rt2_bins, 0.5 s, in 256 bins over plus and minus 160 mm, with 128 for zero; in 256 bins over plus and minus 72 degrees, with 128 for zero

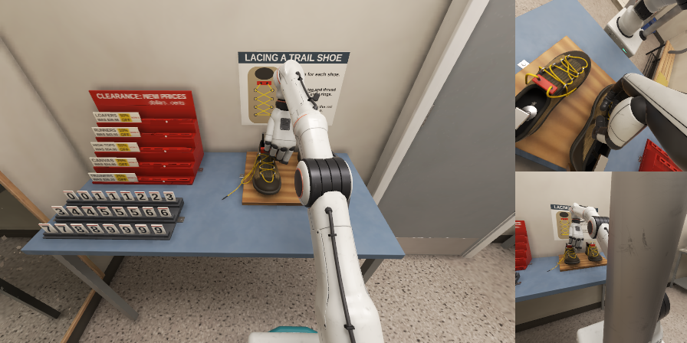R 723 77 113, 37 12 -92, -93 -1 -38, 3, tips 24 49 154, 25 85 157, 9 62 103, -14 58 93, -30 56 84. Base. Camera 28 158 587, 78 1 -63, 2 -100 0

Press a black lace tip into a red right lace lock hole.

0 112 155 146 129 117 127 248 128 128 128 128 128 128 129 128 129 128 128 129 128 127 129 128 128 128
